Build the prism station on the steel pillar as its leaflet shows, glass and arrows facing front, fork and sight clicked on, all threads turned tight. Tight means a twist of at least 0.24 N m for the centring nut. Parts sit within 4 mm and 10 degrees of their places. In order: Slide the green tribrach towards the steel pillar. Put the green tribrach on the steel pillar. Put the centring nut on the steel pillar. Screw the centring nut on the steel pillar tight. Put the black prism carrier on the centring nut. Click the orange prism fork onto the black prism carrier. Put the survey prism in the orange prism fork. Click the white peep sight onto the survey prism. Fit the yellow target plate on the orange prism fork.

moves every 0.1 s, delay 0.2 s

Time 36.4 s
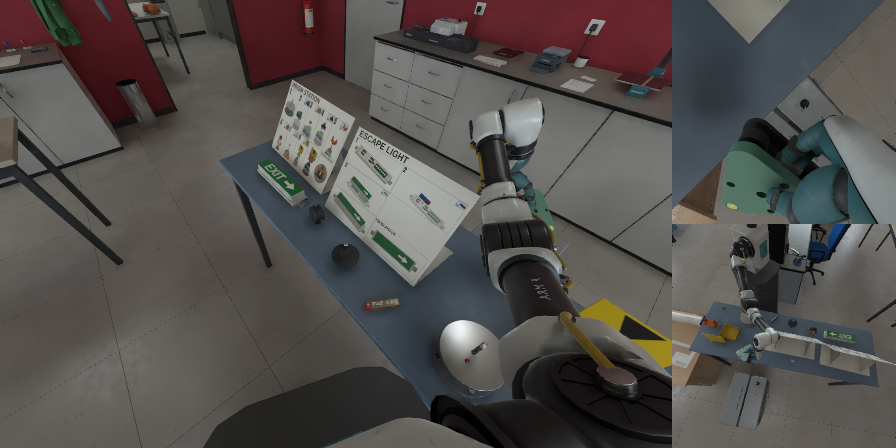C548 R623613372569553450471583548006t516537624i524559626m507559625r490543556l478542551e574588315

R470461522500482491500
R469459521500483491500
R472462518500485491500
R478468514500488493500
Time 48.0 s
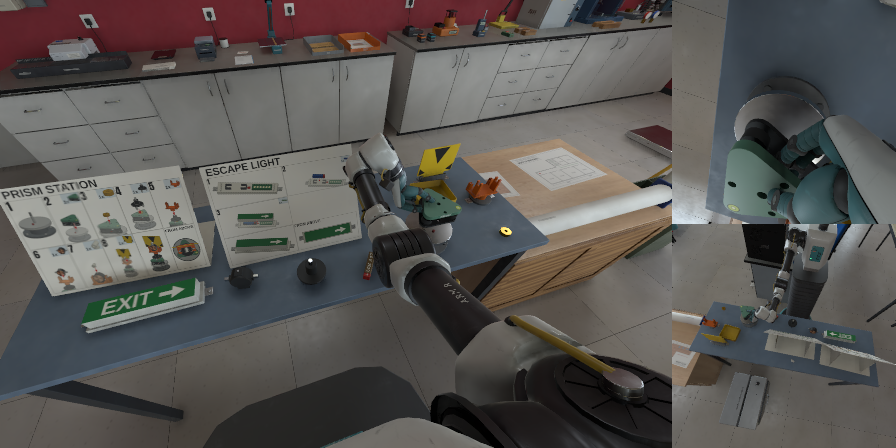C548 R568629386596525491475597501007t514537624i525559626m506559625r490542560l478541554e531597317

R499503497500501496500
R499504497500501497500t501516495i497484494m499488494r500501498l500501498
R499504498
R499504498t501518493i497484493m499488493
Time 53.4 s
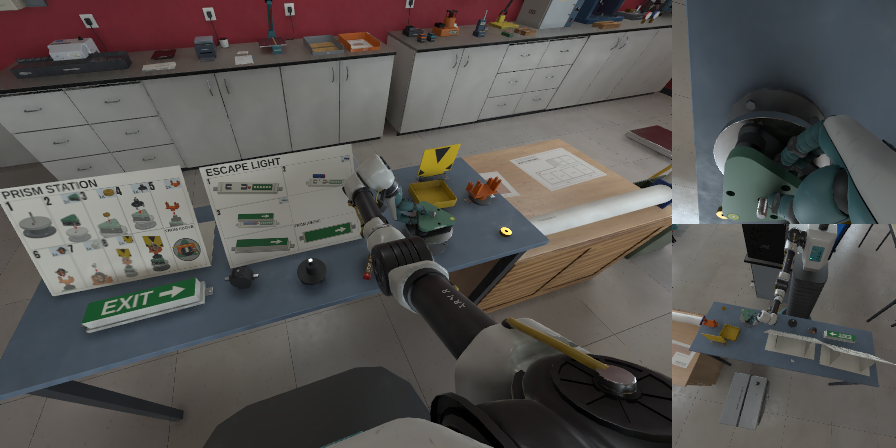C548 R568642386596524489477597511007t512534625i524555625m507557624r490543556l478542551e531600315

R500497498501499510500t500497500i500504500m500504500
R500498498501500507500t501496500i500504500m500504500
R498498499
R491498500i500502500m500501500
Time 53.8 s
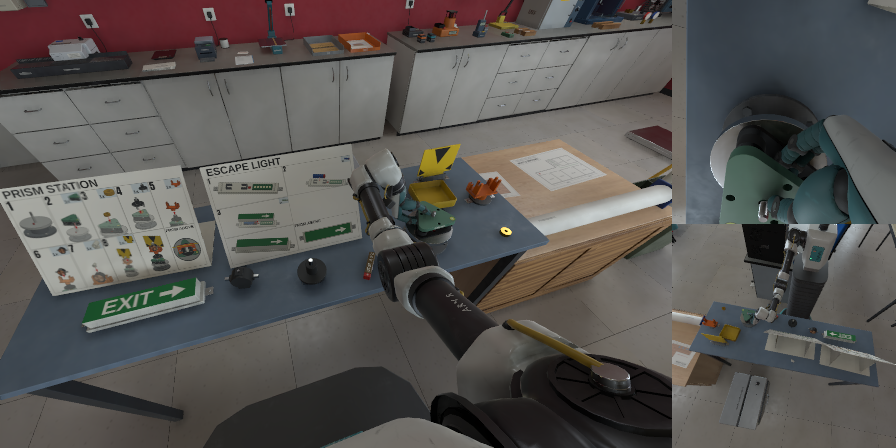C548 R568642386592537491464592512014t512531625i524558625m507560624r490543556l478542551e534603313

R481498501m500499500
R475498501i500502500m500499500r500499502l500500501
R473496501t501501500m500501501r500497503l500500503
R476490501t502501500m499501501r500498506l501498505
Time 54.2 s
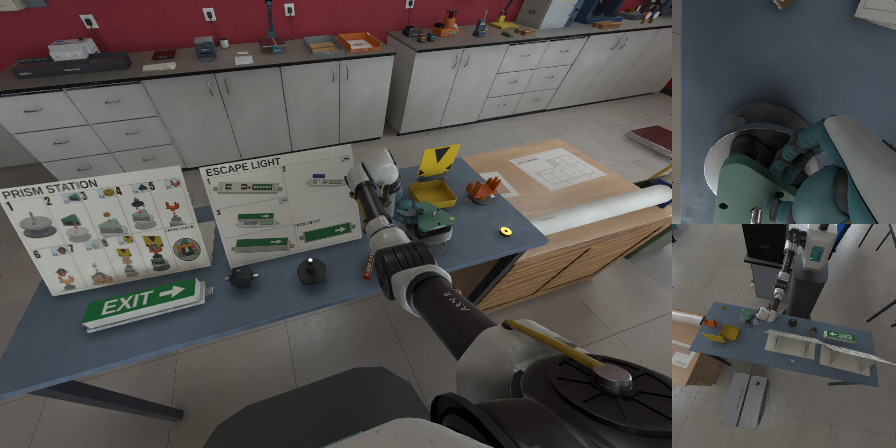C548 R563643386592539491462592513018t512529625i524561625m507561624r490543556l478542551e532602314

R480483501m499501501r500499504l500499503
R485478500r500500503l501498503
R490476500t501501500m500501500r500500502l501499503
R495484499r500500502l501499503
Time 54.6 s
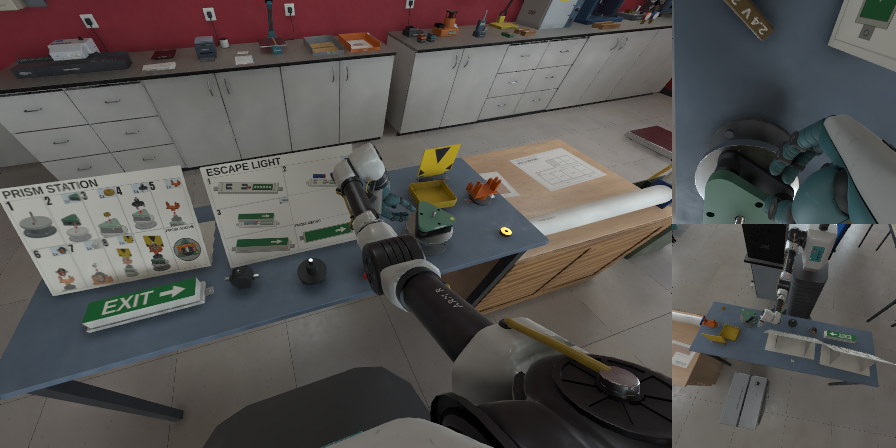C548 R555639387592539491463592513018t514529625i524563625m506563626r490540562l478540556e527599315

R498492499r500500502
Rr500500502l500500501
Rr500500502l500500501
hold
hold
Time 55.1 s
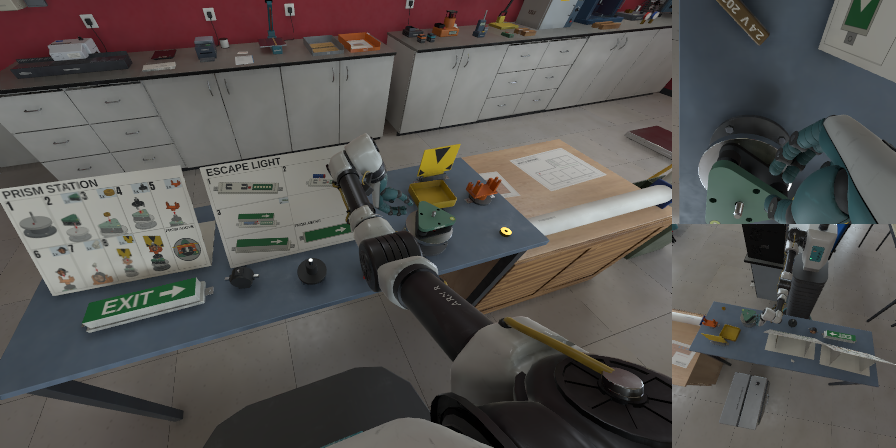C548 R553634388592539491463592513018t515530625i524563625m506563625r490540565l479539559e525597316

Ri499501501
Rt500496501i499507502m500496497
Rt500483502i498520503m499485485
Rt500469501i498533501m499482469
Rt500465498i494533497m500486459
Rt500474496i494521495m501496468
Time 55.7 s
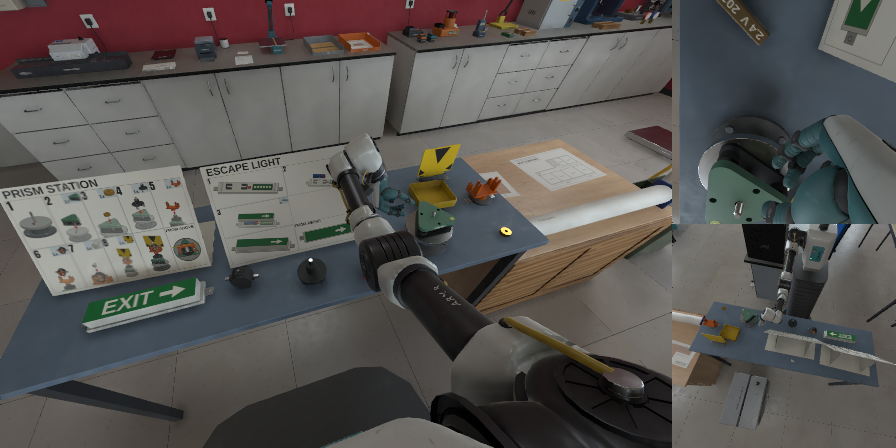C548 R553634388592539491463592513030t515520626i523578628m506552615r490540566l479539560e525597316

Ri494509497
Rm500500494
Ri499503499
R500497499
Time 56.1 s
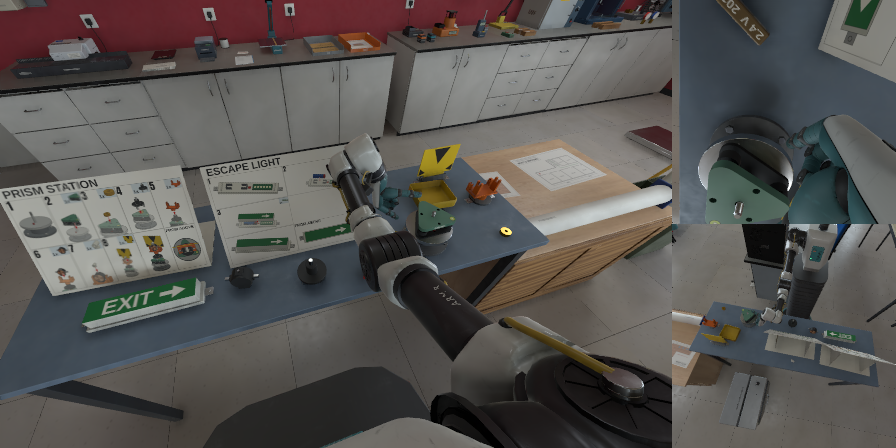C548 R553634388592539491463592513070t515489623i516604624m506544576r490540566l479539560e525597316

R503491502504503501500m500500499
R506484505508506503500t500505502i500495502
R511482509511509504500t501512502i500488502
R514484510513511505500t500512501
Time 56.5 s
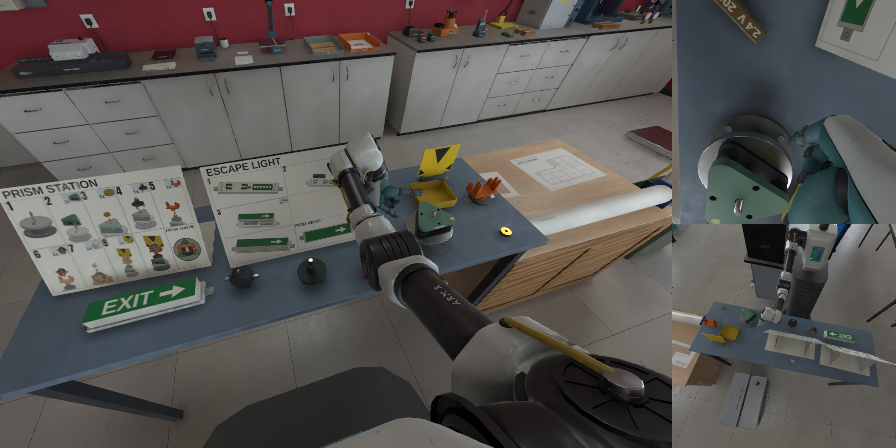C548 R554632388591540490462591517072t515488623i515606624m506543574r490540566l479539560e526597316

R516488511514513505500t500511500i500488500
R517491510514513505500i500490500
R518493510514513506500i500490499
R519495508513513506500t500504499i500496500
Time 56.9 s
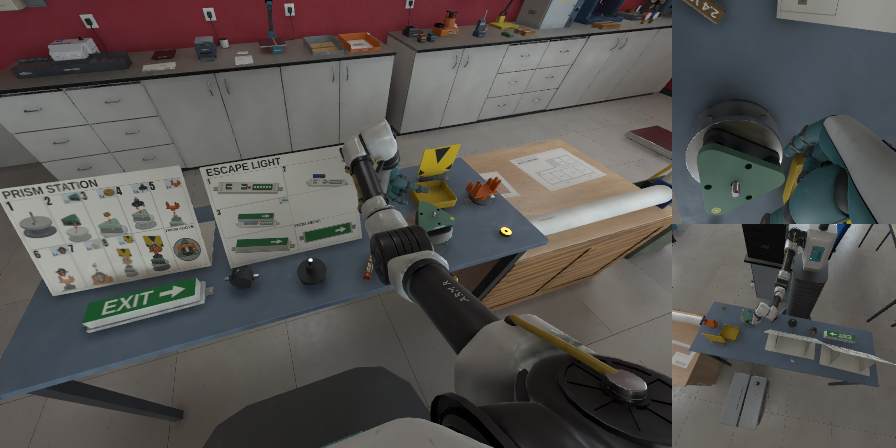C548 R559627393586548483461584538049t515503627i515590626m506543574r490540566l479539560e530596318

R519497507513513506500t500509500i500496500
R520498507513513506500t500505500i500494500
R520499507513514506500i500497500
R521500506512514506500t500503500
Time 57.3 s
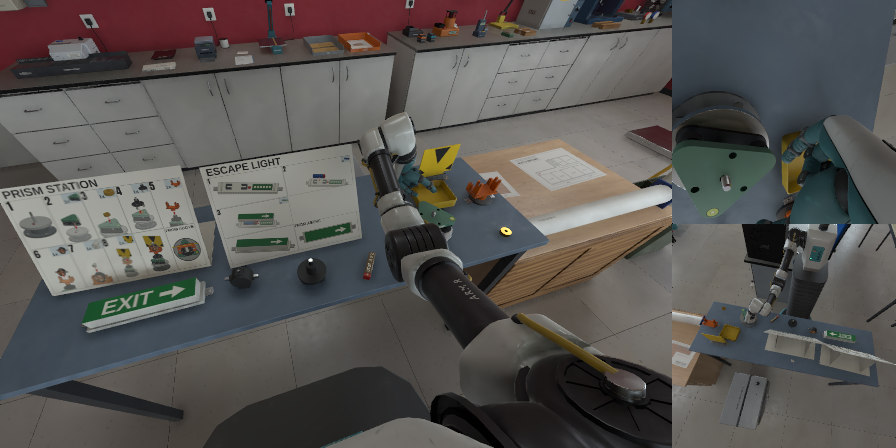C548 R567627396578559478463571560038t515510625i515582626m506543574r490540566l479539560e537595319

R522502506512514506500t500500499i500499500
R523502505512514506500t500508499i500491499m500500498r500500499l500500499
R523503503512514507500t500502500i500501500m500501500r499500500l501500500
R523504502511514507500m500500501l501500500
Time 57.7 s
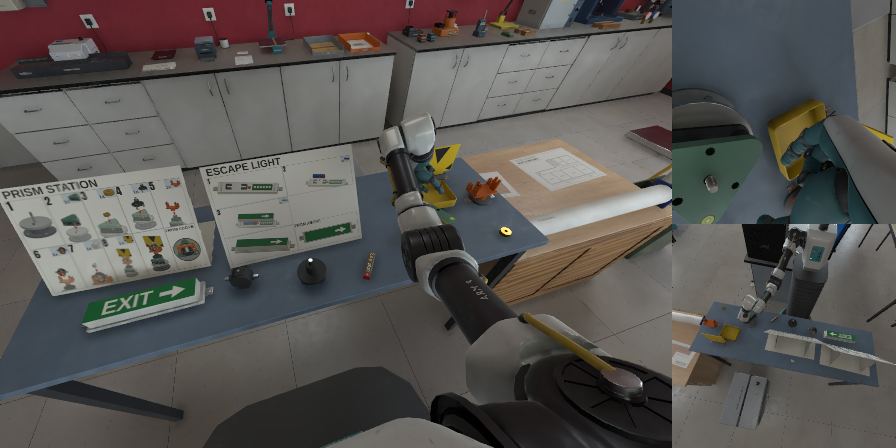C548 R575628399568569474471557577034t515512624i515578625m506543574r490540566l479539560e544596319

R525505502511515507500r500500501
R526505502511515507500t500499500
R526506500511515507500
R526506499510515507500
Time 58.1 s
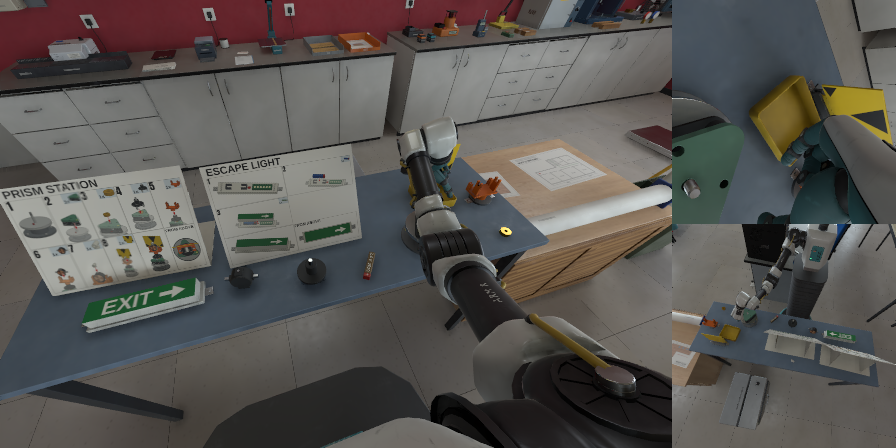C548 R585631401555579473484542589033t515514624i515580625m506543574r490540566l479539560e552597317

R528507498510515507500
R529506498510515507500
R529507496510515507500
R530507495510516507500
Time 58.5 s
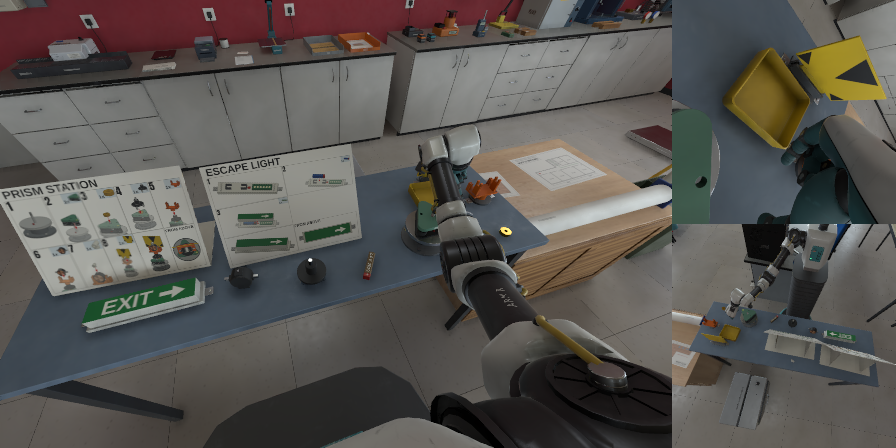C548 R595635401541588474500528596034t515513624i515580625m506543575r490540566l479539560e561598314

R532508493509516506500
R533508492509516506500
R533508490509516507500
R534508489509516507500
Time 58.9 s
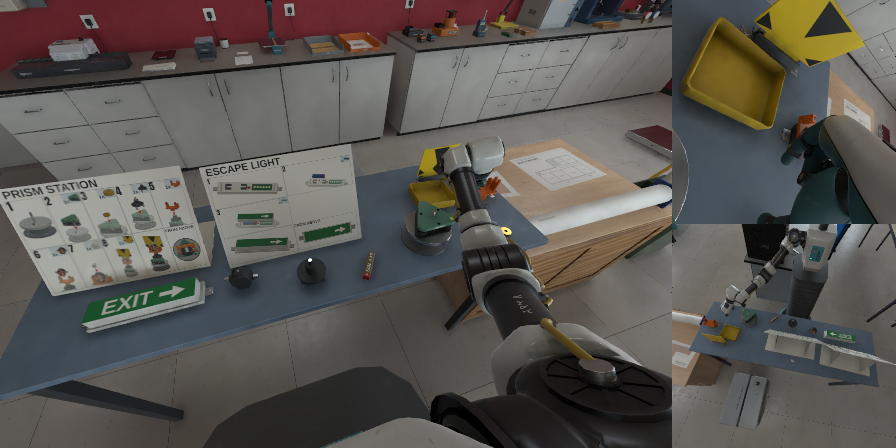C548 R607639400527594479519516597034t515513624i515580625m506543575r490540566l479539560e571599310

R535508487509516507500
R537508485508517506500
R538507484508517506500
R539507482508516506500
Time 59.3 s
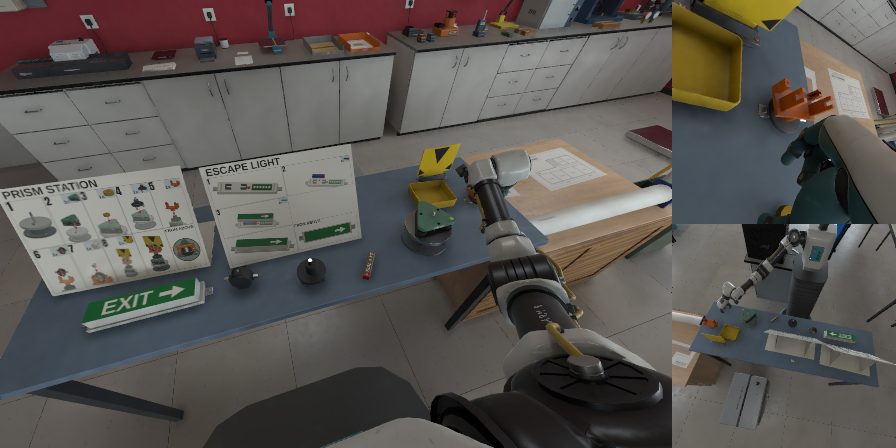C548 R621643396513598486540508591034t515513624i515580625m506543575r490540566l479539560e580599304

R541508480508517505500
R541509478508516505500
R534509480506514504500
R526507484504510502500
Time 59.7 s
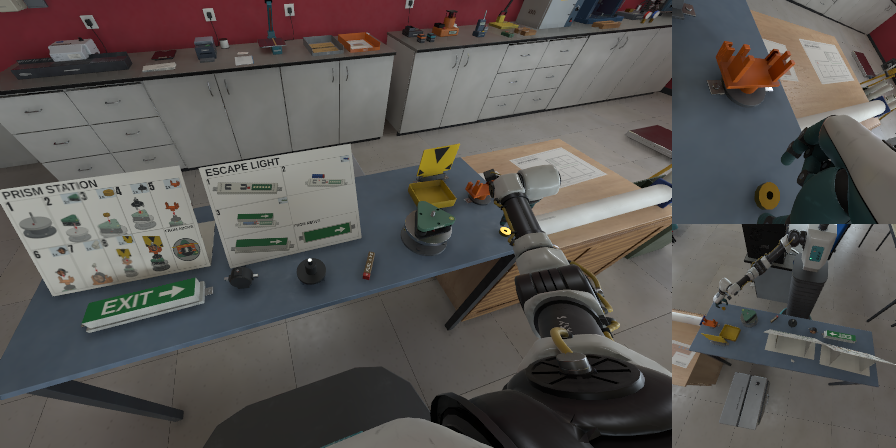C548 R637647390503600494560503580034t515513624i515580625m506543575r490540566l479539560e590598297

R513504490
R504501495501502500500
hold
hold
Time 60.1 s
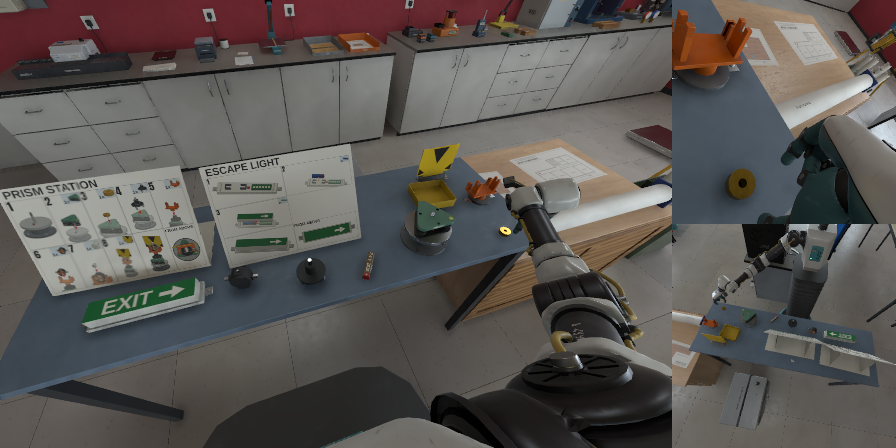C548 R646651385500600499569501573034t515513624i515580625m506543575r490540566l479539560e595597293

hold
hold
R498498499
R497498499
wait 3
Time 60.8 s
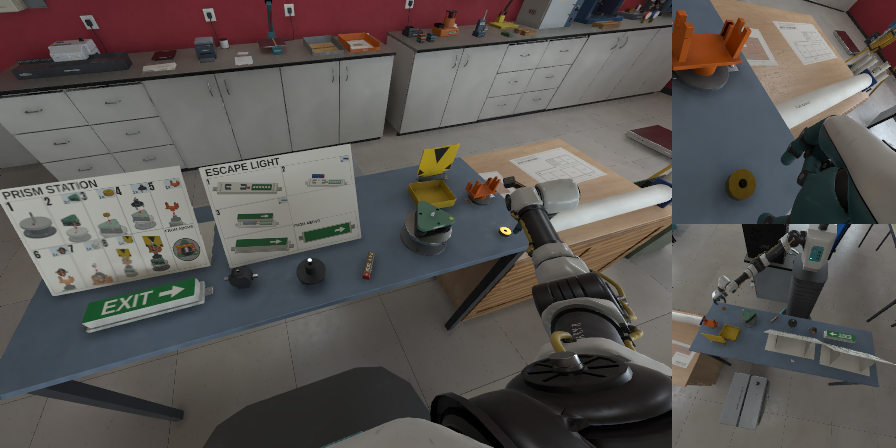C548 R646651385500600500569501572034t515513624i515580625m506543575r490540566l479539560e595597293

R494507504
R490515509500499500500
R488521510
R491520507501499499500
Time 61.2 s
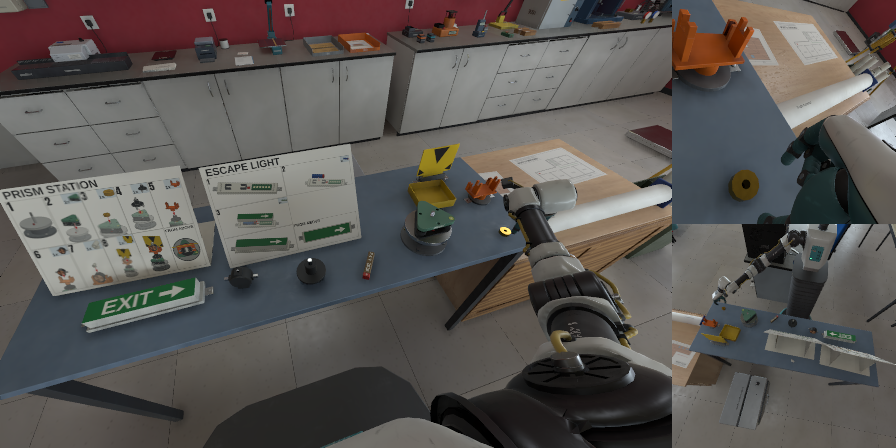C548 R645653386499600500569501572034t515513624i515580625m506543575r490540566l479539560e594597294

R495519502
R498516499
R499509497
hold
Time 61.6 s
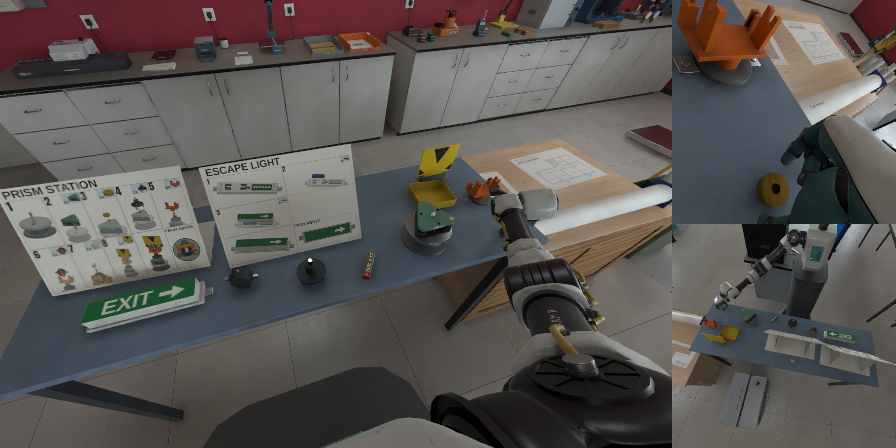C548 R642662389500600500568500573034t515513624i515580625m506543575r490540566l479539560e586598301

R498497498
hold
R498497498
Rt500505500i500495500
hold
Rt500505500i500495500
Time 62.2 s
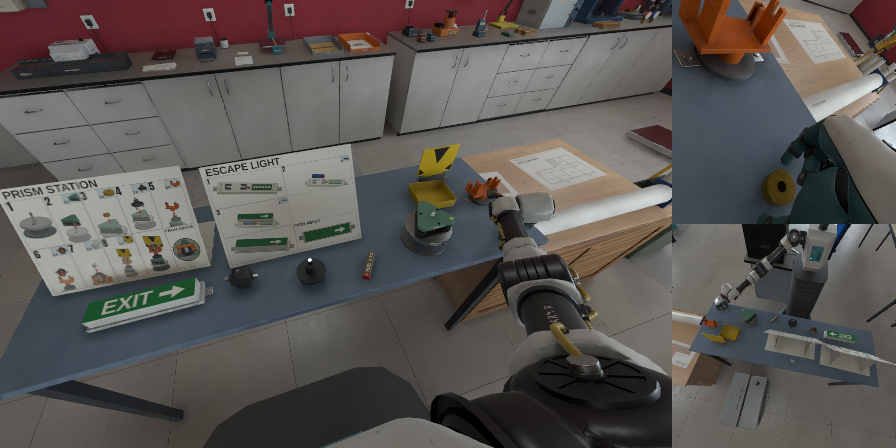C548 R642664389500600500568500573034t515513624i515580625m506543575r490540566l479539560e584597303

Rt500504500i500495500
Rt500504500i500495500
Rt500504500i500495500
Rt500504500i500495500
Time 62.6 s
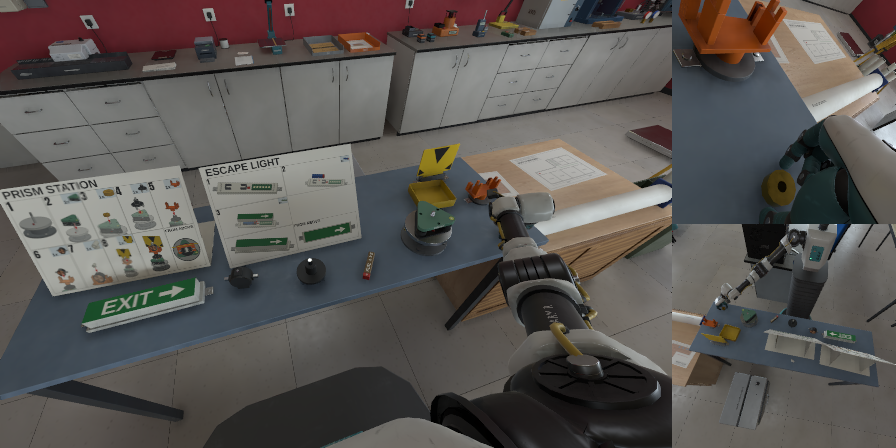C548 R642664389500600500568500573025t515519624i515574626m506543575r490540566l479539560e584597303

Rt500504500i500495500
Rt500504500i500495500
Rt500501500i500498500
Rt500507499i500493498m500500499r500500499l500500499
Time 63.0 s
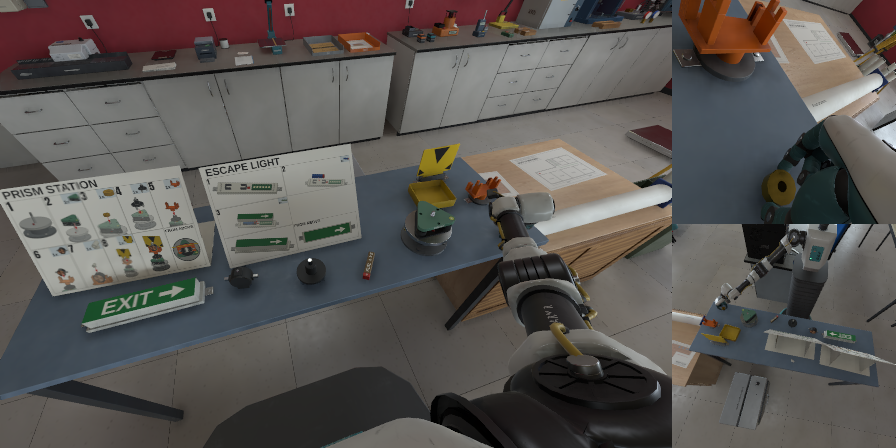C548 R642664389500600500568500573018t515523625i516568626m506543574r490540566l479539560e584597303

Rt501513497i501486496m500500497r500500497l500500497
Rt501518495i502483494
Rm500500497r500500497l501500497
R498495498t501518495i503483495m500500497r500500497l501501497
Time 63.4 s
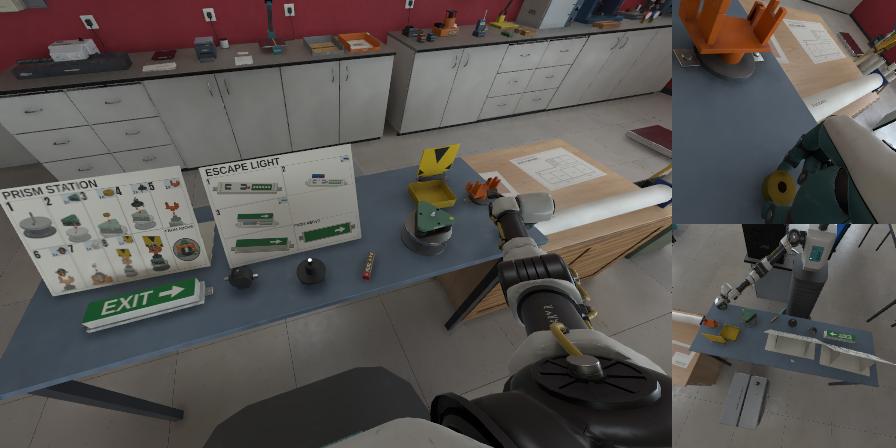C548 R642664389500600500568500573016t515524624i515566625m506543572r490540564l479539558e584597303

R498487498m500500497r500500497
R499477497m500500497r500500497l500500498
R499472497i502482495m500500497r500500497l500500498
R499473497
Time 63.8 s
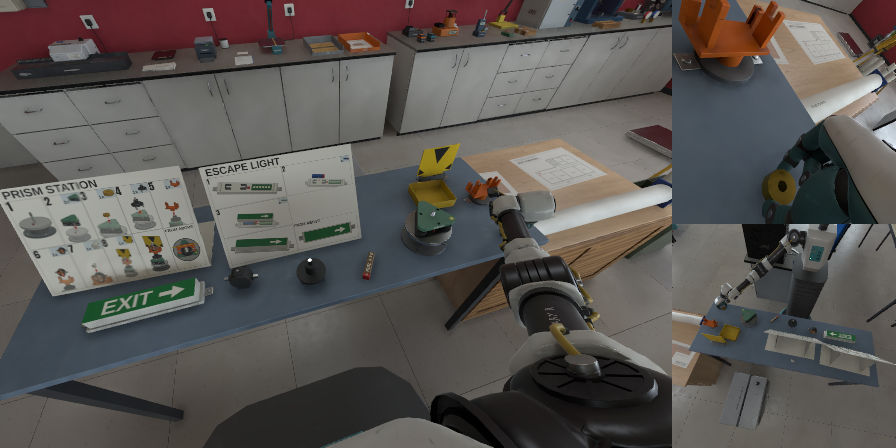C548 R642661389500600500568500573015t515525624i516567625m506544569r490540561l479540554e585598302

R498482497m500500497r500501498l500501498
hold
hold
Rm500501498r499501499l500501499
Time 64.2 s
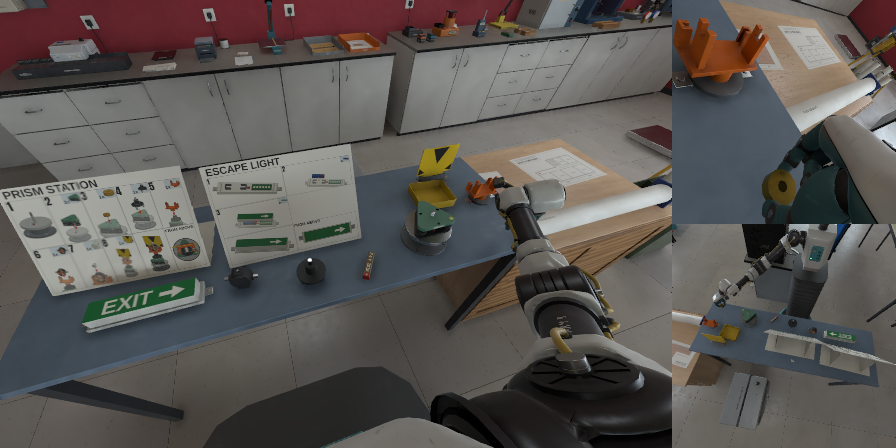C548 R642654389500600500568500573015t515525624i515566625m506544565r491540558l479540552e590598297

hold
R494494502500497500500
R484487506500492500500r500502499
R472481511500487499500
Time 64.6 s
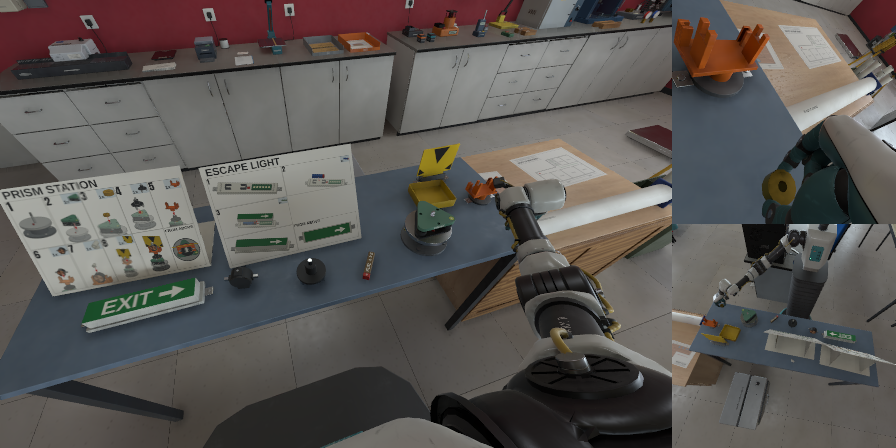C548 R642654389500600500568500573015t515525624i515566625m506544563r490541557l478541551e590598297

R463479514500483499500
R459478514500481499500
R458478512500480500500
R459477509501480500500
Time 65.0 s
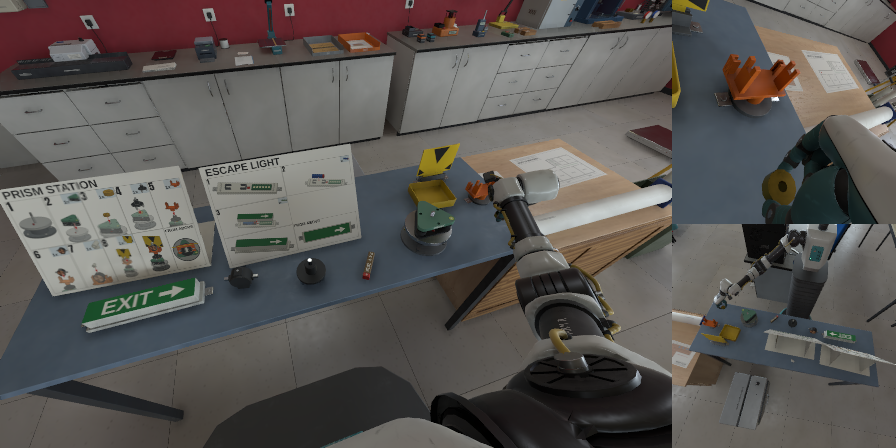C548 R631647394501600500553499585015t515525624i515566625m506545563r490543556l478541551e590599296

R460477507501480500500
R460477503501479500500
R460477501501479500500
R461478498501479500500
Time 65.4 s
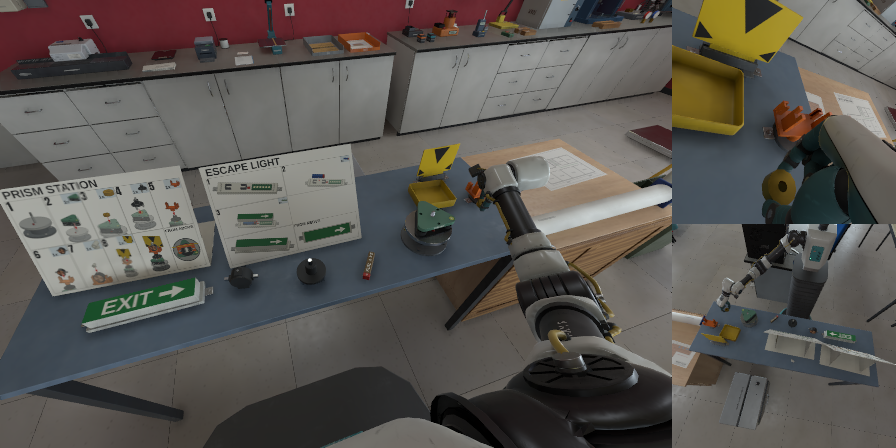C548 R615639398502600502527498596015t515525624i515566625m506545563r490543556l478541551e590599295

R462479495501480500500
R463479492501480500500
R463480489500480500500
R463482486500479500500
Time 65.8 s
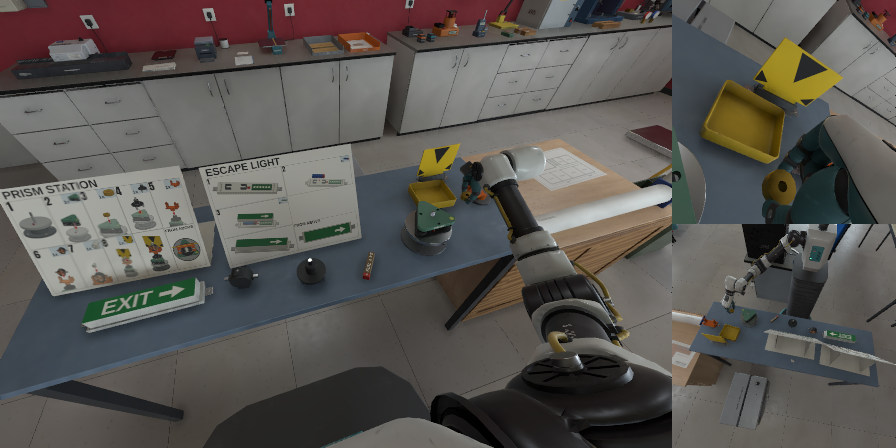C548 R599631398502600504499497600015t515525624i515566625m506545563r490543556l478541551e592599293

R464483484500479500500t500517495
R465485481499479500500
R466488478498480500500
R470493479498482500500
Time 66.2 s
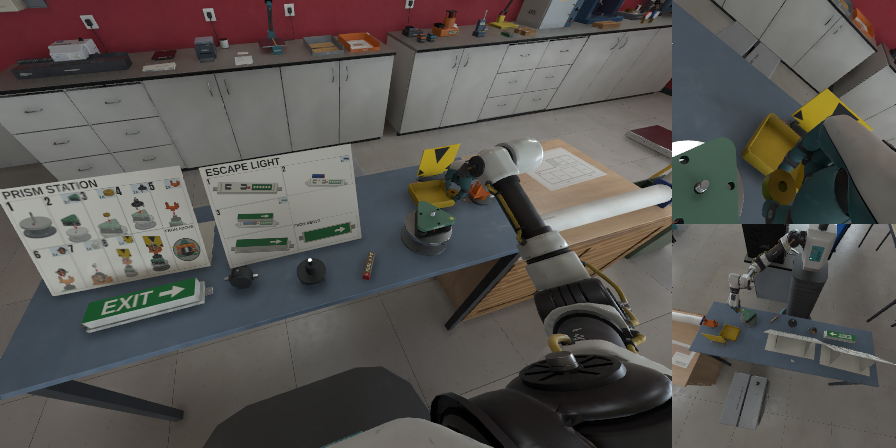C548 R585625393502600504471496596015t515525624i515566625m506545563r490543556l478541551e596598291

R477501482498486501500
R486510487498491501500
R493518493
R498517498
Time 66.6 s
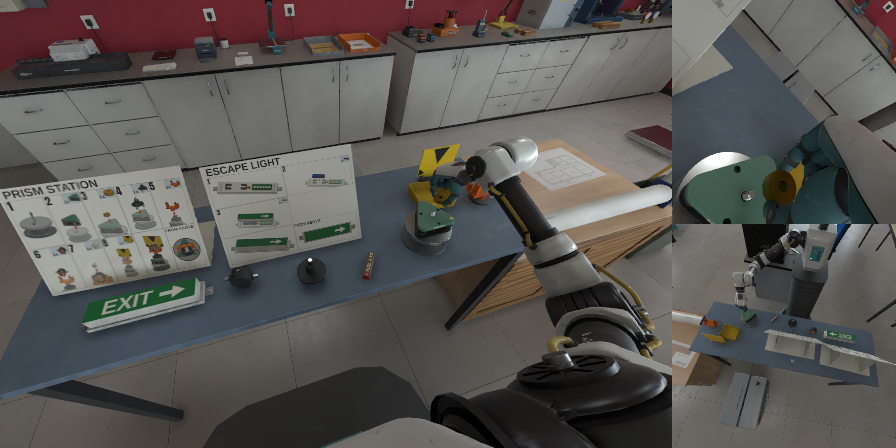C548 R574624385501600502450498586015t515525624i515566625m506545563r490543556l478541551e599597288

R499509499
R499501499
hold
hold
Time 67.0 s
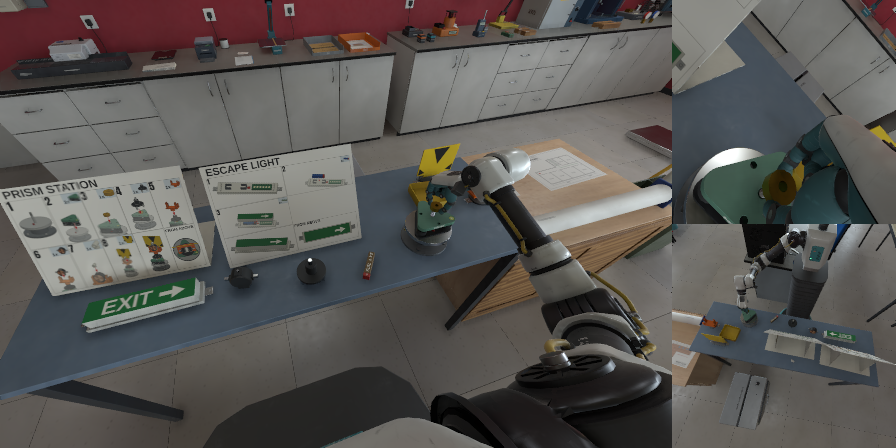C548 R573630384501600501448499586015t515525624i515566625m506545563r490543556l478541551e598599287

hold
hold
R500498500
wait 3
R499503500501500500500
R499508501
